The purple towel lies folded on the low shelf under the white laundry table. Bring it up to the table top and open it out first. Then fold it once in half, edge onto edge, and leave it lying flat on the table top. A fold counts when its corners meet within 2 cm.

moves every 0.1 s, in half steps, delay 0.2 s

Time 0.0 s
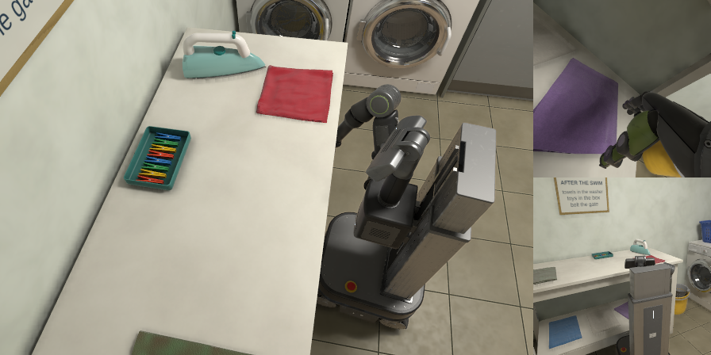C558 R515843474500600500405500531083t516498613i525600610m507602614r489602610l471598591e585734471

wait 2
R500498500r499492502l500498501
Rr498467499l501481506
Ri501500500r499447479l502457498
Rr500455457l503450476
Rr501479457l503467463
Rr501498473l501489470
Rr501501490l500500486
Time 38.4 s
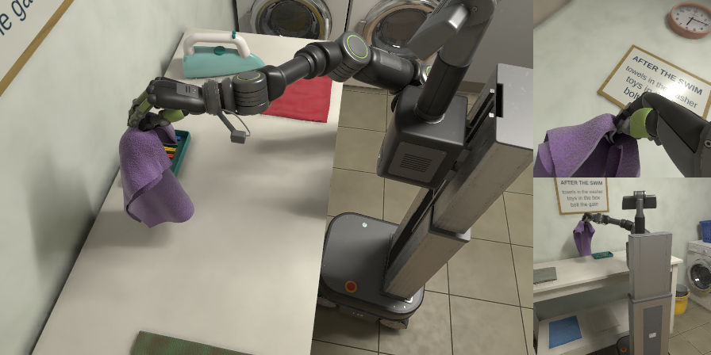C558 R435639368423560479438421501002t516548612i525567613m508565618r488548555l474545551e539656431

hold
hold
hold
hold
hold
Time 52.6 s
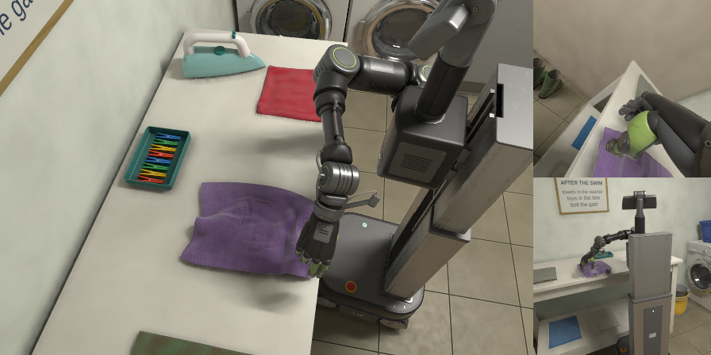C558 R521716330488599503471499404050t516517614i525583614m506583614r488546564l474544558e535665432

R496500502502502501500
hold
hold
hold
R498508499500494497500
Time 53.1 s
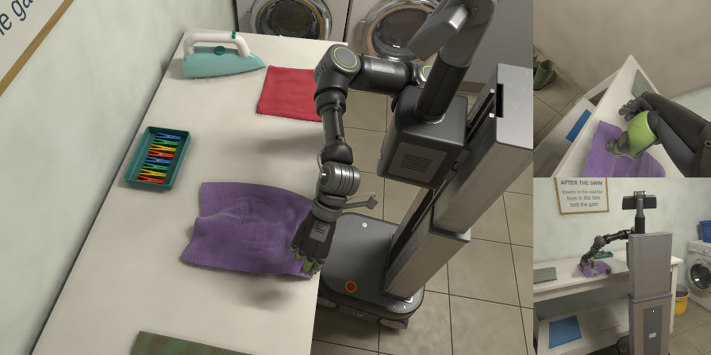C558 R518716331484599506469500405050t516517614i525583614m506583614r488546564l474544558e535665431

R496518495499490494500
R493524492499488492500
R493526492499488492500
R493528492499488492500
R493530492499490492500
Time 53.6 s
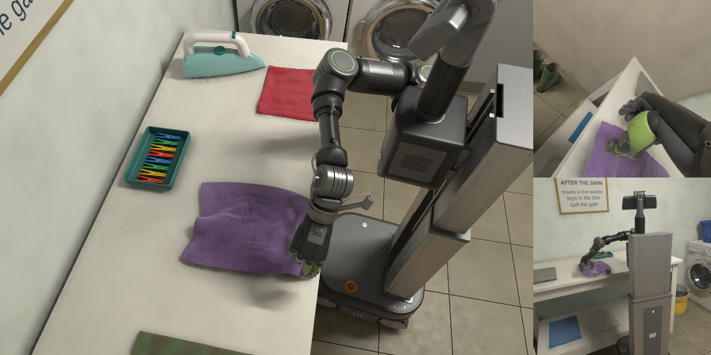C558 R517720330488599504475501403050t516517614i525583614m506583614r488546564l474544558e534669431

R496532495499492492500
R500530497
R501526498
R501522498500498500500e497516498
R500514500
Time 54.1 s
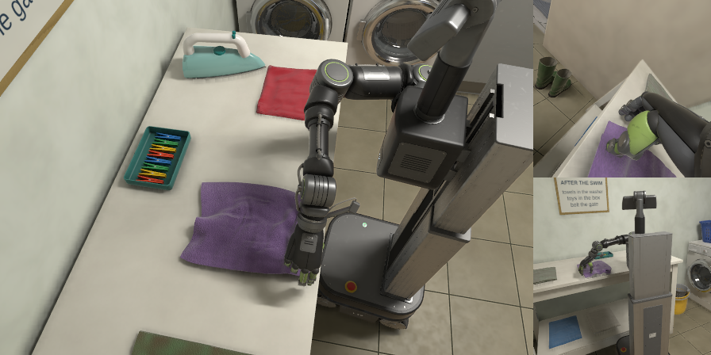C558 R516727329494600503482502402050t516517614i525583614m506583614r488546564l474544558e532675429

R500506500500500500500
hold
hold
hold
R500502500
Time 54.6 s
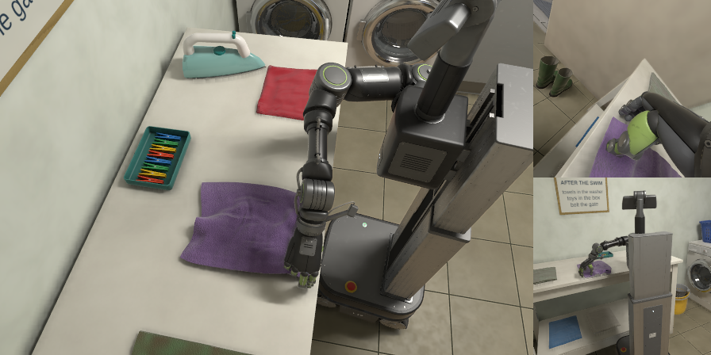C558 R516730329494600503483502402050t516517614i525583614m506583614r488546564l474544558e532677429

R500504500t500501500
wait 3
Rt500505500i500497500m501495500
hold
R500502500t500505500m500495500
Rt501505500m500495500
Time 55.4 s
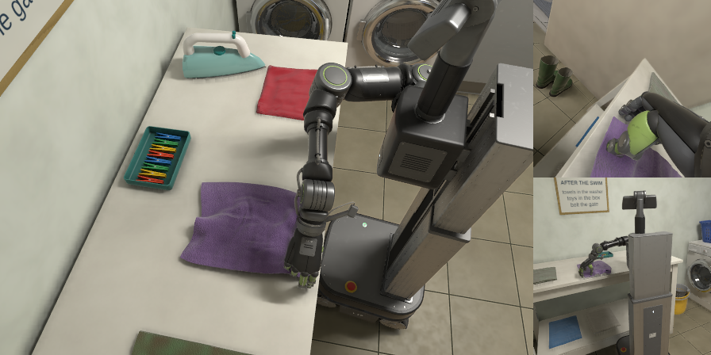C558 R516730329494600503483502402047t516518614i525581614m507581614r488546564l474544558e532677429

Rt501505500m500495500
Rt501505500i500503500m500495500
Rt500506500i500505500m500495500
Rm500495500
Rt500506500m500495500
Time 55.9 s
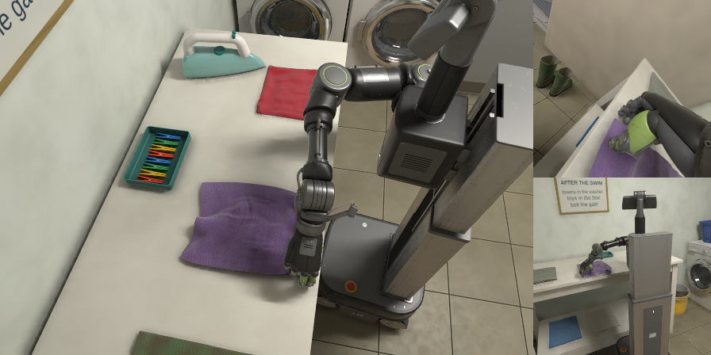C558 R516730329493600503483502402039t516523614i526582614m507573614r488546564l474544558e532677429

Rt501506500m500495500
Rt501507500m500495500
Rt501507499m500494500
Rt501507499m500494500
Rt501507499m500494500
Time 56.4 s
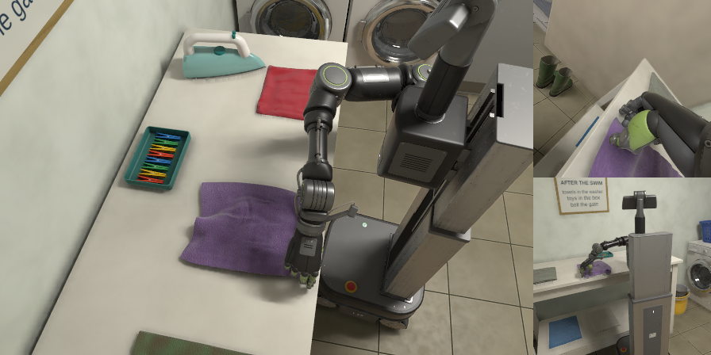C558 R516730329493600503483502402030t516529614i525585613m507566615r488546564l474544558e532677429

Rm500494500
Rt500505500m500493499
Rt500505500m500492499
Rt500506500m500492499
Rt501507499m499496498
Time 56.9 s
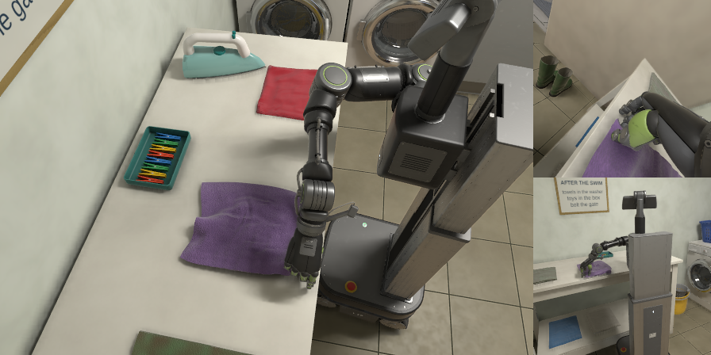C558 R516730329493600503483502402023t516534614i525585613m507560616r488546564l474544558e532677429

Rt501511497i500496501m499493497r500500499
Rt502518494i500492500m498490495r500500497l500500498
Rt503521492i500491500m498488495
hold
Rr500500498l501500498
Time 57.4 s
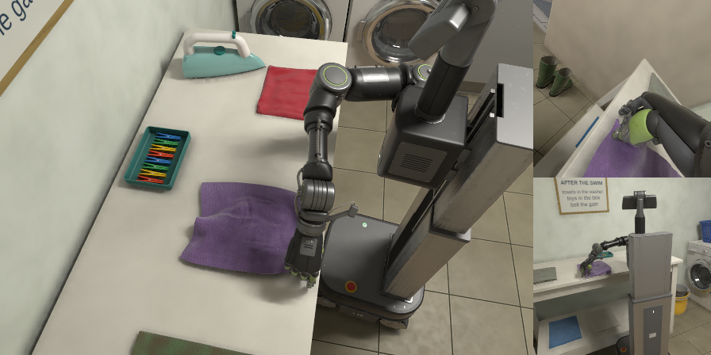C558 R516730328493600503483502402014t515538614i525579614m507558615r488546562l474544557e532677429

Rr500500498
Rr500500498l501500498
Rr500500498l500500498
Rr500500498
Rr500500498l500500498
Rr500500498
hold
Rr500501499l500501499
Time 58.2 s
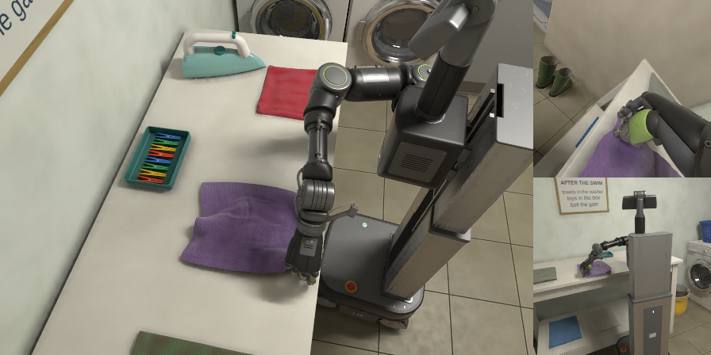C558 R516730328493600503483502401010t515541613i525575614m506558616r488546556l475544552e532677429

Rr500501499
hold
Rr500501499
Rl499501500
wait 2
R501490506
R500478510
R500466513t503515494
R502458514
R502462514
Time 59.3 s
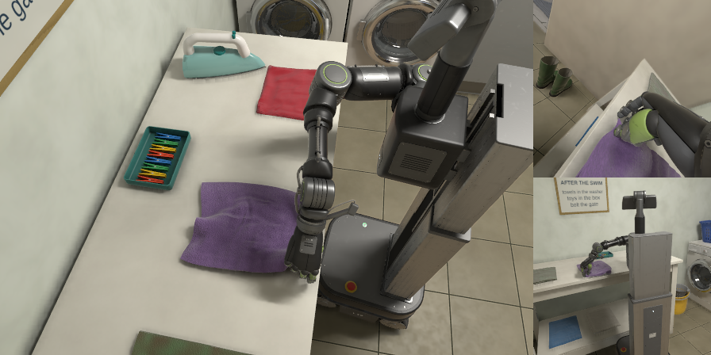C558 R516728330493600503483502402009t515542613i525575614m506558616r488548555l474546551e532675431

R502470511
R501482506
hold
hold
hold
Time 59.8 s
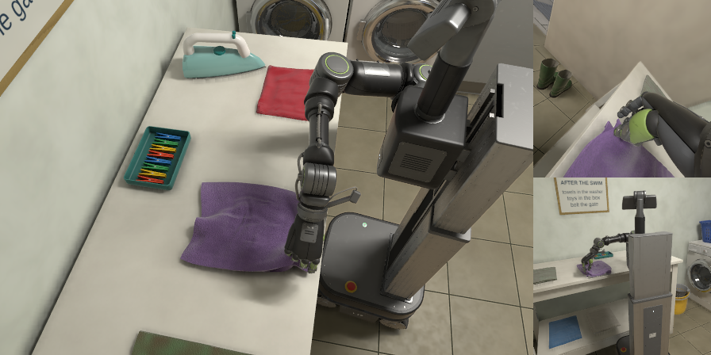C558 R516720332493600503483502402009t515542613i525575614m506558616r488548555l474546551e533672433

hold
R488486509e498506509
R473470519
R455450533499500502500
R445438543
R437434553498500503500
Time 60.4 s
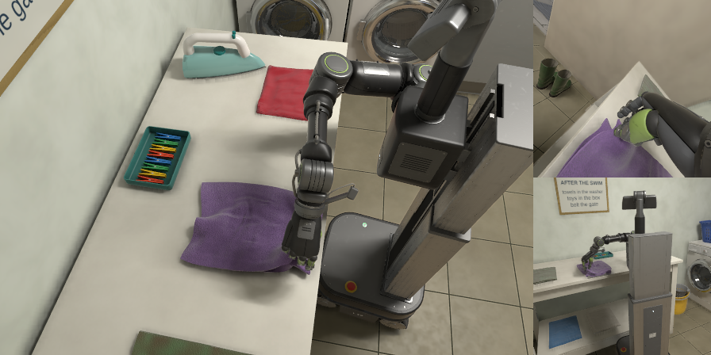C558 R513716335493600503483502402009t515542613i525575614m506558616r488548555l474546551e532672436

R436434562496500502500e501500538
R437440573493500502500e501506548
R442448584493500502500e503506555
R447456590492500501500e507508560
R453464595490502503500e510514566
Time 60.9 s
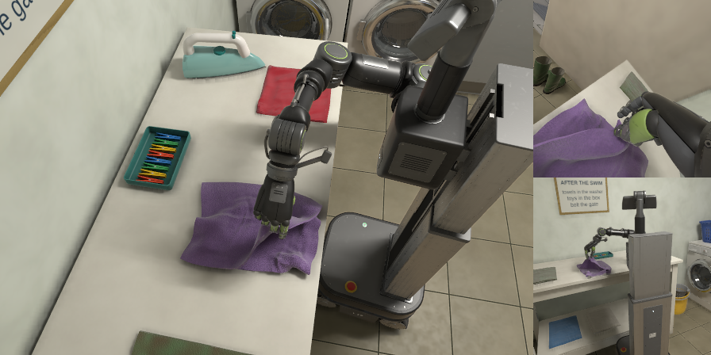C558 R498702348491600499483498401009t515542612i525575614m506558616r488548555l474546551e533671444

R457474600489502502500
R461478604489500502500
R467484606489498502500
R473490608486500502500e525532567
R484498611484500501500e532540570
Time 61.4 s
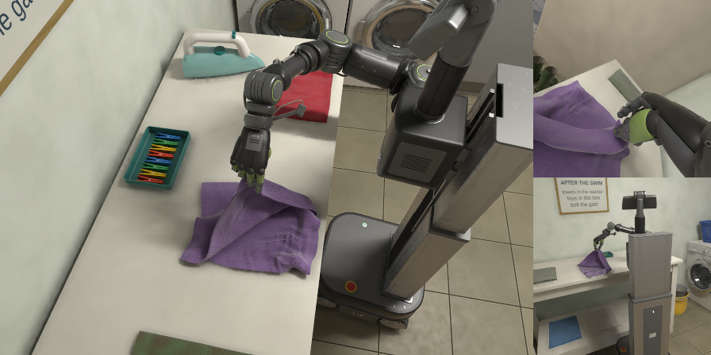C558 R484692376489599489483487402008t515542612i525575614m506559616r488548555l474546551e537676465

R495506612486500499500e538542566
R508514612486498499500m500487494
R520522606485498496500
R531528601485498496500
R541536599485498496500e568542556
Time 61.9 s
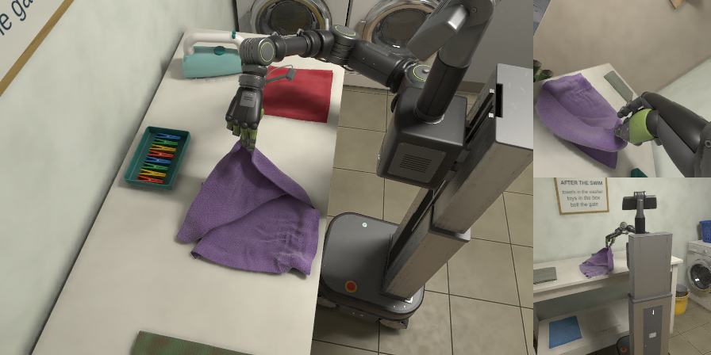C558 R482694405489596475484473405008t516543612i525575614m507559616r488548555l474546551e548687483

R550540590485498496500e579542552
R562544584485498496500e587534548
R572544574487498498500e596528542
R579544565490498497500
R587544551491498498500
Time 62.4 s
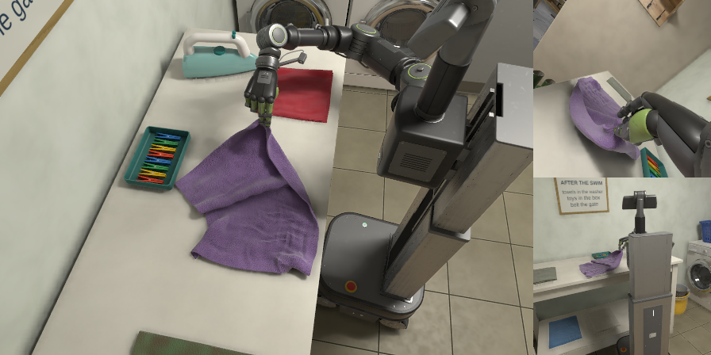C558 R495704430491592462484461409008t516543612i525575614m508559616r488548555l474546551e570696496

R593546540493498500500
R599546535493498500500
R599544532493498500500
R597544528493500500500
R589542525494500498500
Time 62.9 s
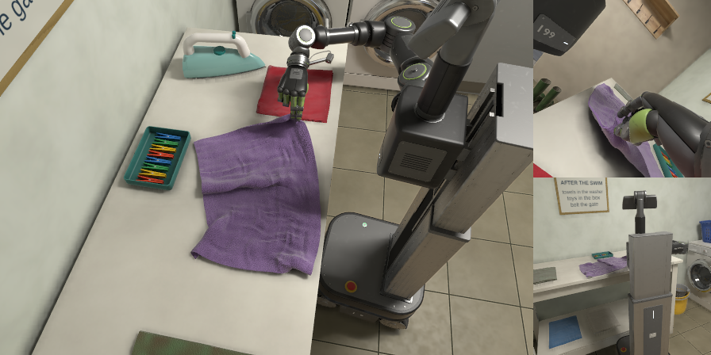C558 R518715442491589455485454413008t516543612i525575614m508559616r488548555l474546551e600691501

R571532519
R548522513496498499500
R524512505
R507504500
R501500498501500498500
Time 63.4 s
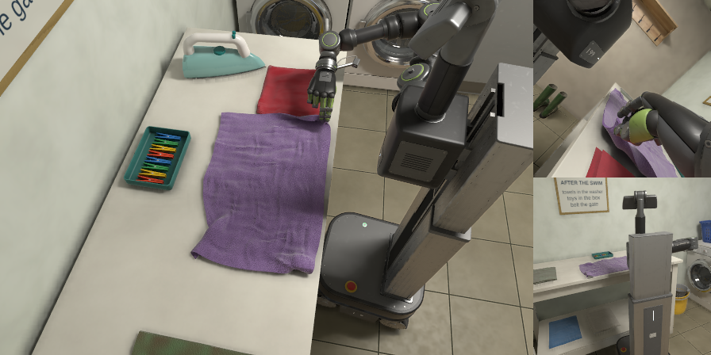C558 R536724448491586450485450415008t516543612i525575614m508560616r488548555l474546551e615681497

hold
hold
R498504506496500502500
R496508515490500503500
R497508518489500502500
R496508515489500502500
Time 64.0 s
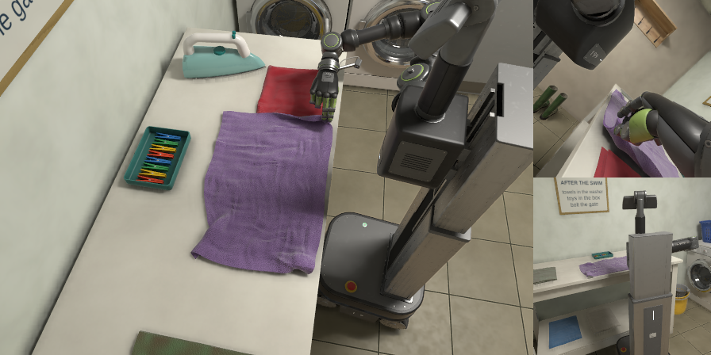C558 R537724449491586450485449415008t516543612i525575614m508560616r488548555l474546551e615681497

R497504508
hold
R500500500
hold
hold
Rt501510496m499489495
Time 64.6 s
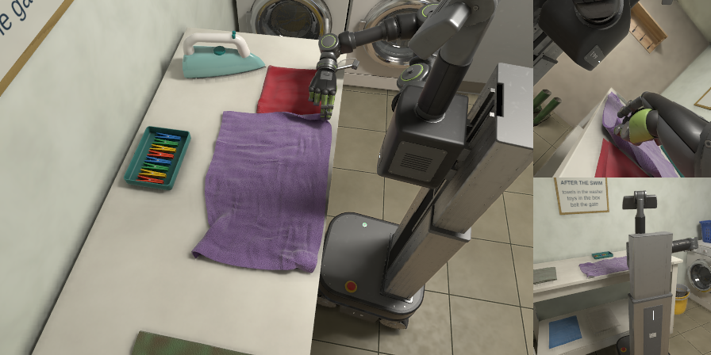C558 R536726452490582444486443419008t516543612i525575614m508560616r488548555l474546551e613683498

Rt500497500i500502501m499502498r500500501l500500501
Rt500482501i500504500m499515498r500499506l500499503
Rt499477501i500504500m499518498r500499505l500499504
Rt499479501i500503500m499517499r500500505l500499504
Rt500489500m500510500r500500504l500500504
Rm500504500l501499503
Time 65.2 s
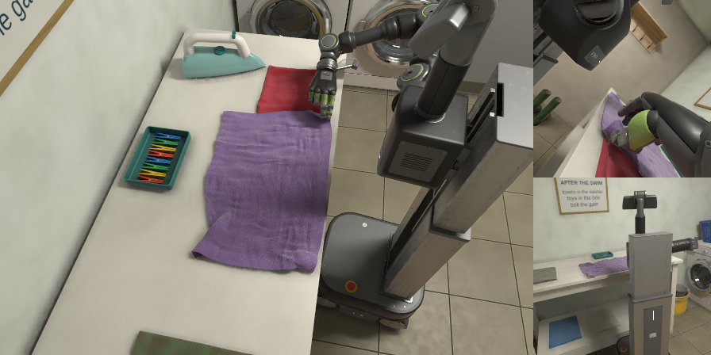C558 R536726452490582444486443419037t516524613i526579614m507576614r488547560l474545555e613682498

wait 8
R500498497
R498498496
hold
R500498497
hold
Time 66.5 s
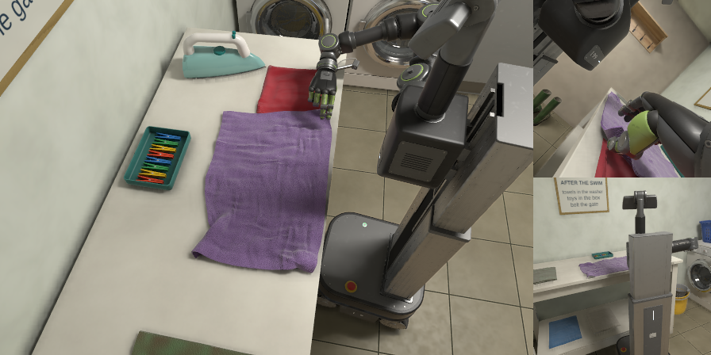C558 R536726452490582444486443419044t516520613i526580614m507580614r488547563l474544558e613683498

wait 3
R498490513507500498500
R494478528515500496500
R489464534524500495500
R484450531529502495500
R477438517535504494500
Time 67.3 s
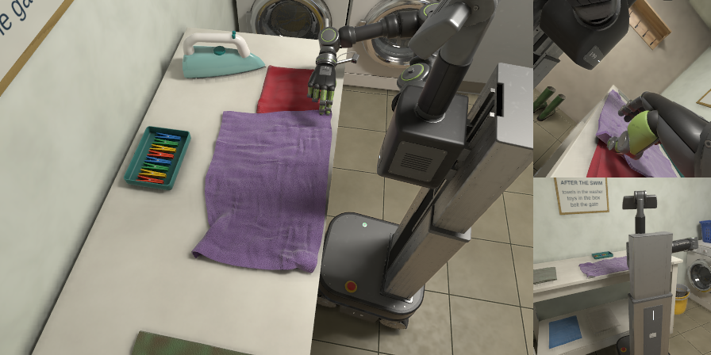C558 R535722457491587452485451414044t516520613i526580614m507580614r488547563l474544558e614682498

R470430500536504492500
R456426489532502494500
R441426485528502496500
R426430482521502499500
R417434477514502501500
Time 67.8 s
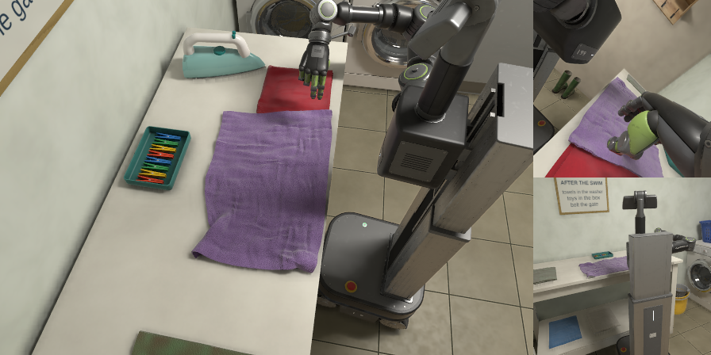C558 R527706459495597477481476405044t516520613i526580614m507580614r488547563l474544558e607685500

R413438476509500502500
R411438475509500502500
R411438475509500502500
R413438476510500503500e412432461
R414438478510498503500e419428451
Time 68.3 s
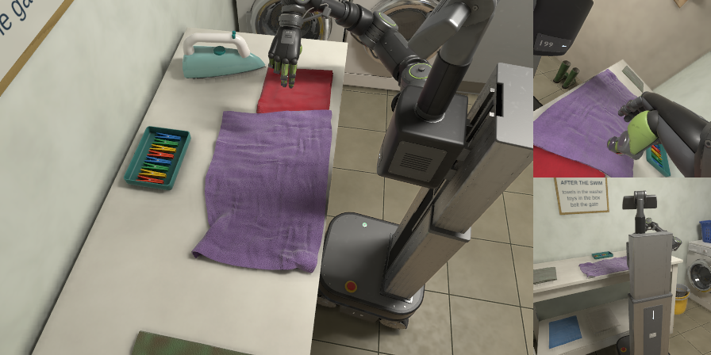C558 R503688454495599489480488403044t516520613i526580614m507580614r488547563l474544558e569687497

R414436480509500504500
R416442479509500504500
R422446481510500503500
R439456484
R458470489505500504500
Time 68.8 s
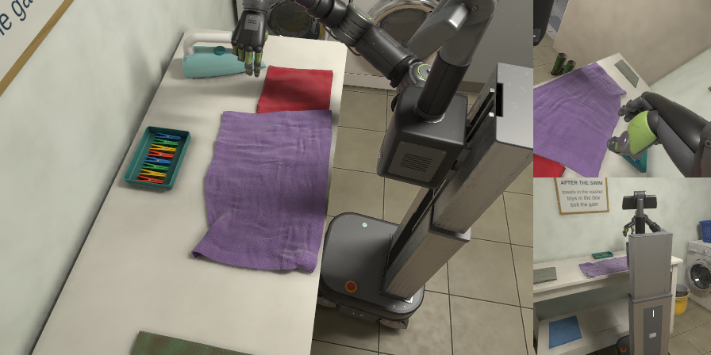C558 R481673449494600498481497402044t516520613i526580614m507580614r488547563l474544558e549669479

R481486496
R496494499
R500498500
hold
hold
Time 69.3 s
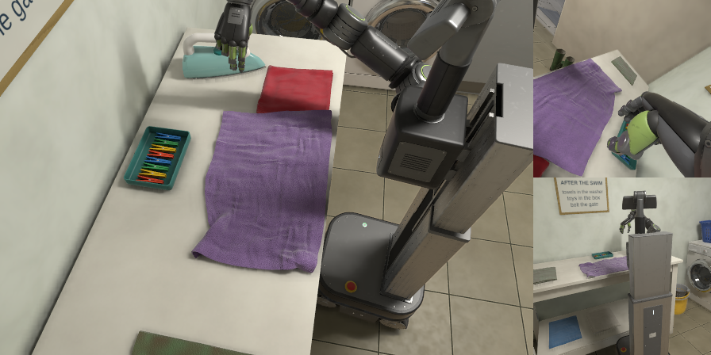C558 R476668448493600500481498402044t516520613i526580614m507580614r488547563l474544558e544664470

Rt513485500i499512498m500513500r498496501l500497500
Rt513478500m499513500r498499503l499497501
Rt513478498i499511498m499514500r498502507l498501506
Rt514483496i500511497m499514498r499502507l499501506
Rt515489495i501511497m499513498r500502507l499502506
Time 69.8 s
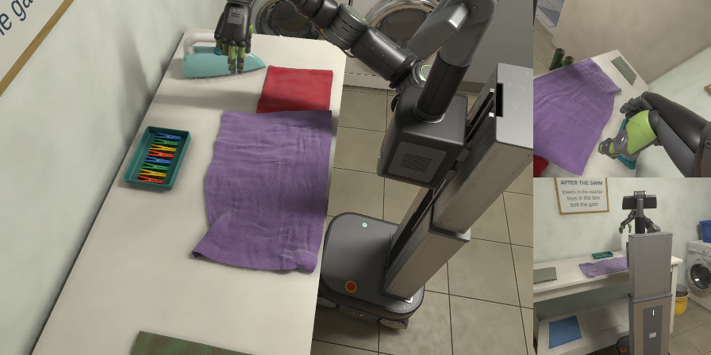C558 R475668448493600500481498402074t529502613i525591612m506593614r486545567l473541560e544664470

Rt515493496i501511497m500513497r500503507l499502506
Rt515497495i501509496m500513496r501504507l499503506
Rt515500495m500513495r501504507l500503506
Rt515501494i501505497m500513494r500505507l501504506
Rt515501494i501506498m500512494r500505506l501504505
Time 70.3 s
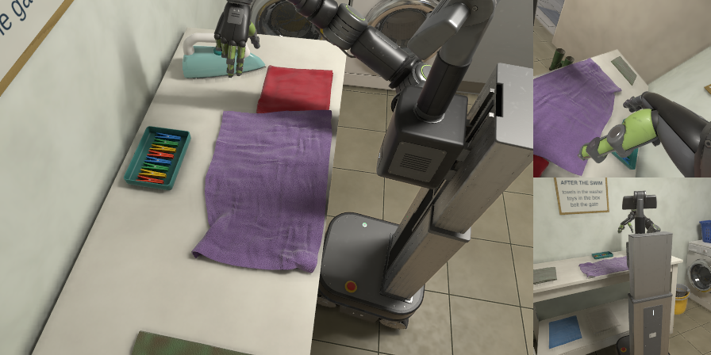C558 R475669448493600500481498402083t552491606i526604608m506614610r487550578l472545570e544664470

Rt514502493m500509495r499506506l500505505
Rt514502492i500505497m500507496r499506506l499505505
Rt513503491i500508495m500505497r500507506l498505505
Rt513503491i501509494r500507505l500506505
Rt513504491i501510494r501508505l500507504
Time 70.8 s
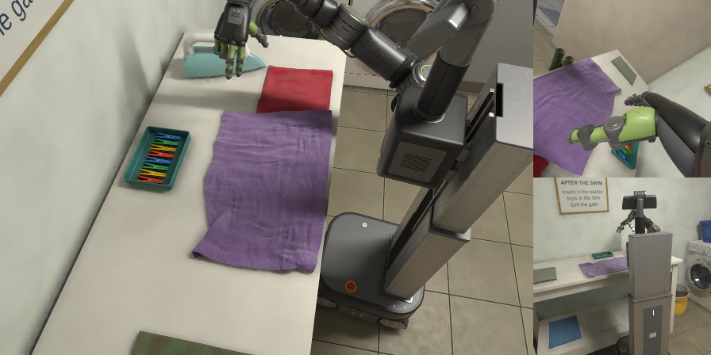C558 R475669448493600500481498402083t574494595i526611604m506628602r486559588l472552578e544664470

R504498495t512504490i501508494r500508505l500507504
Rt511505489r500509504l500507503
Rt510505489r500509504l500508503
Rt510505488r500510503l500508503
Rt509505488r500510502l499508502
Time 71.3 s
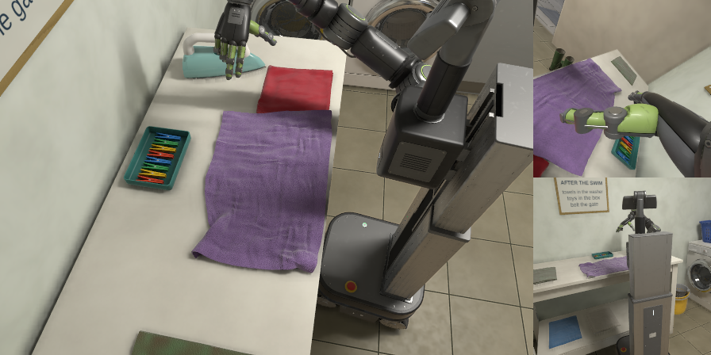C558 R476668447493600500481498402083t593501580i527622597m506629602r486572596l472563584e544664470

Rt509505488r499510502l499508502
R501504488t508506487r499509501l498509501
R501514473498504499500t507506487r500507501l499509501
R501526453495510496500t506507486r500505501l500510500
R502538431491514496500t505507486r500504502l500508500
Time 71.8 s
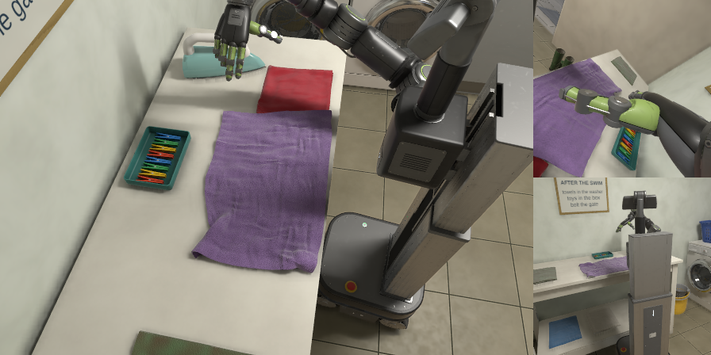C558 R476670445493600499480498402083t606509561i527622596m506629602r486586599l469576588e545665472

R501548416488518496500t504507486r500503502l500507500e503548530
R500554407488518496500t503506488r500503502l500505500
R500554404488520496500r500504501l500504501
R500554404488520496500r500504501l500504501
R500554404488520496500r500504501l500504500e496532502
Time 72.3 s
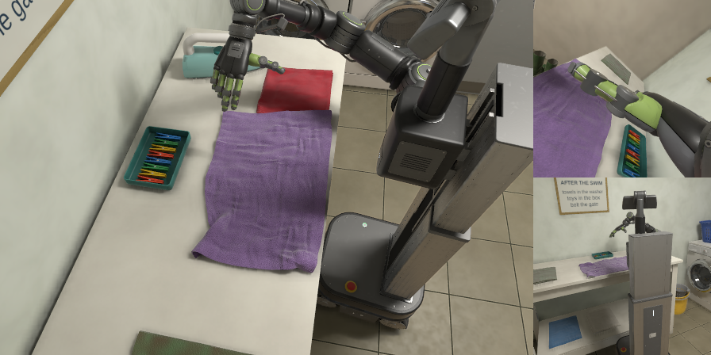C558 R475682425496600492465491407083t613519541i527622596m506629602r486592601l468587588e546675478

R500554404488518496500r500503501l500504500e489532494
R500554404488518496500r500504501l500504500e490528493
R500554404488520496500r500504501l500504500e488522489
R500556404486520495500r500504501l499504500e486520485
R500554404487520498500r500504500l499504499e481516476
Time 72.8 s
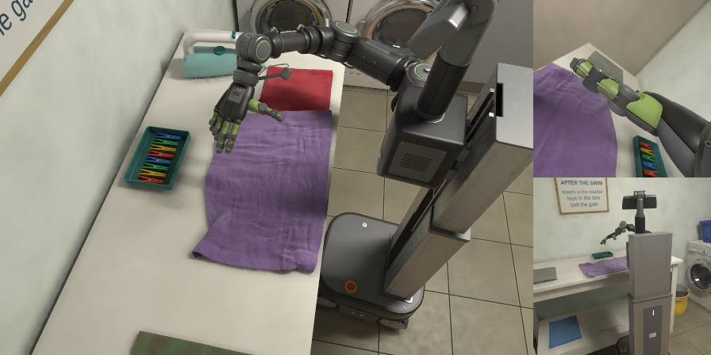C558 R475697400499598482449484416083t613519540i527622596m506629602r486598603l467594589e543682476

R498554406488520496500r500504500l499504499e482516474
R500556404488520496500r500504500l499504499e478516466
R498554406488520496500r500504500l499504499e476510459
R500556404490518497500r500504500l499504499e475514453
R497552408488518499500r500504500l499504498
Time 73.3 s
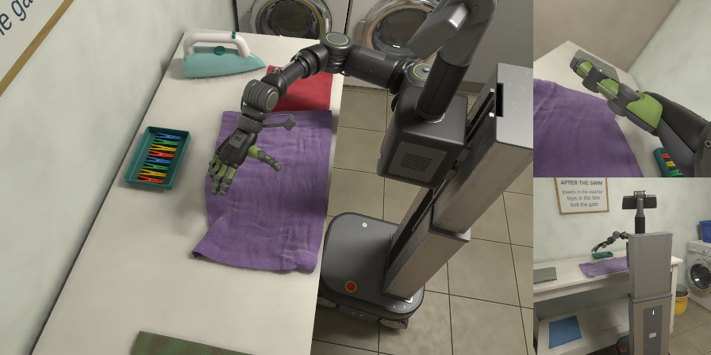C558 R475711376499596472434478428083t613519540i527622596m506629602r486605603l466600587e538686468

R499552412488518499500r500504500l499505497
R498544426490516497500r499504499l499505496
R499532444494512498500r499504499l499504497
R500518467496508499500r499504499
R500506487r500504499
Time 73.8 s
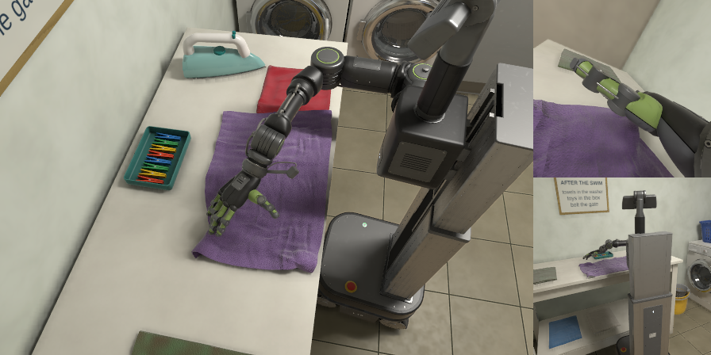C558 R475723355498593464424475440083t613519540i527622596m506629602r485611603l465608583e533688456

R500502497499502502500r500504499
Rr500504498
Rr500504498
Rr500504497
Rr500504498
